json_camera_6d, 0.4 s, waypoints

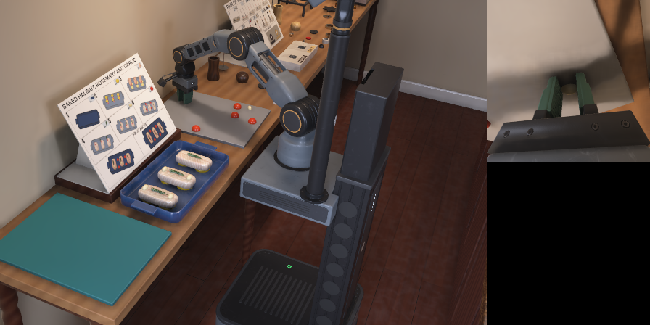R -233 -253 2275, -6 83 56, -70 -43 57, 24. Base. Camera 1993, 6 -82 -56
{"arm": {"position": [-0.233, -0.253, 2.275], "rotation": [-0.714, 0.359, -0.602, -0.698, -0.435, 0.569], "gripper": 0.024}, "base": [0.000, 0.000, 0.000]}

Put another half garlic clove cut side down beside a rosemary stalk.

{"arm": {"position": [-0.231, -0.274, 2.257], "rotation": [-0.720, 0.355, -0.597, -0.692, -0.438, 0.574], "gripper": 0.020}, "base": [0.000, 0.000, 0.000]}
